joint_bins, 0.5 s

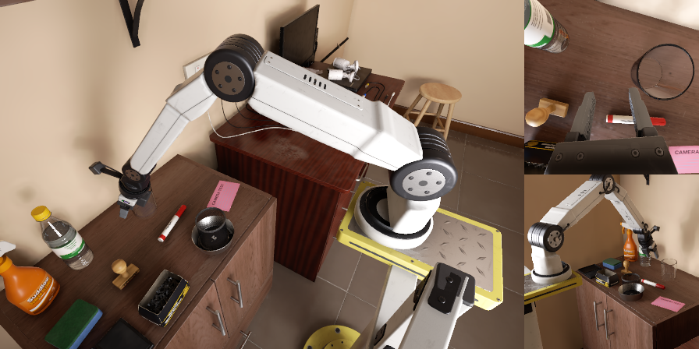R joints -17 62 78 -2 11 -4, 709 182 122, 46 14 -88, 37 -93 5, 42. Camera 152 409 701, 37 -62 -69, -86 -51 0

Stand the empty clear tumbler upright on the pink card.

140 156 92 134 137 120 156
